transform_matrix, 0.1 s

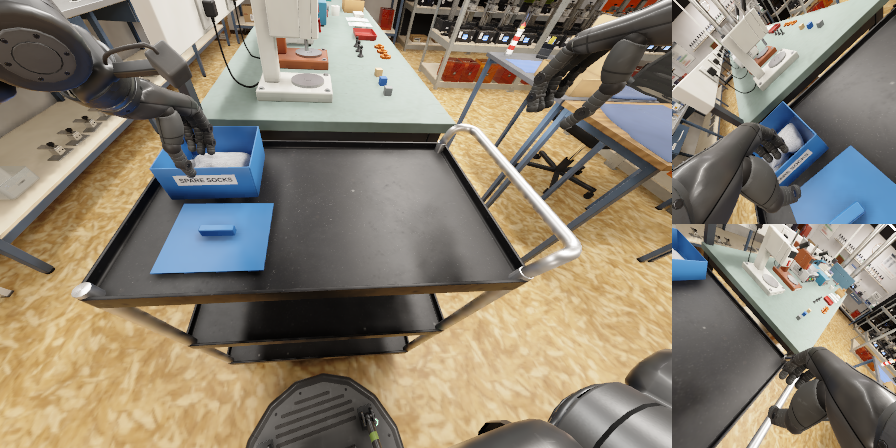R 426 -451 1083, 0 0 -100, 100 9 0, 40, tips 15 19 124, 21 75 125, 4 74 126, -13 75 122, -28 77 109. L 557 106 981, 0 0 -100, -95 33 0, 48, tips 15 -15 125, 21 -79 125, 4 -77 125, -12 -79 122, -28 -80 110. Base. Head -16 40. Camera 176 -24 1227, 59 -21 -78, -26 -96 5
right matrix: -0.087 0.996 -0.004 0.426 0.996 0.087 0.003 -0.451 0.004 -0.003 -1.000 1.083; gripper: 0.040; thumb: 0.015 0.019 0.124; index: 0.021 0.075 0.125; middle: 0.004 0.074 0.126; ring: -0.013 0.075 0.122; little: -0.028 0.077 0.109
left matrix: -0.326 -0.945 0.002 0.557 -0.945 0.326 -0.003 0.106 0.002 -0.003 -1.000 0.981; gripper: 0.048; thumb: 0.015 -0.015 0.125; index: 0.021 -0.079 0.125; middle: 0.004 -0.077 0.125; ring: -0.012 -0.079 0.122; little: -0.028 -0.080 0.110
base: 0.000 0.000 0.000
head: -0.273 0.697

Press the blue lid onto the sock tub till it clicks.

right matrix: -0.087 0.996 -0.004 0.426 0.996 0.087 0.003 -0.451 0.003 -0.003 -1.000 1.083; index: 0.021 0.074 0.125
left matrix: -0.335 -0.942 0.001 0.528 -0.942 0.335 -0.002 0.105 0.002 -0.002 -1.000 0.975; gripper: 0.052; thumb: 0.015 -0.014 0.125; index: 0.021 -0.080 0.125; middle: 0.004 -0.080 0.125; ring: -0.012 -0.081 0.122; little: -0.027 -0.082 0.109
